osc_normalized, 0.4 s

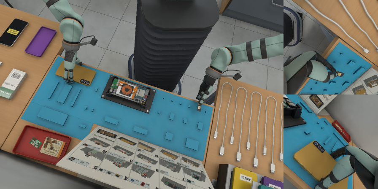R 259 -448 11, 1 0 -100, 92 -39 1, 81, tips 12 -8 104, 17 86 105, 4 86 105. L 431 64 40, 86 -51 -6, 9 4 99, 0, tips 14 -35 104, 15 -44 105, 5 -38 52. Base. Camera 647 -244 724, -36 10 -93, 7 99 8

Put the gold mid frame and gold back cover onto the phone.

[0.000, 0.000, 0.000, 0.000, 0.000, 0.000, -0.45, 0.000, 0.037, 0.000, 0.000, -0.042, 0.000, -0.001, -0.036, -0.001, 0.000, 0.000, 0.000, 0.000, 0.000, 0.000, 1.00, 0.000, 0.000, 0.000, 0.000, 0.000, 0.000, 0.000, 0.000, 0.000, 0.000, 0.000, 0.000]
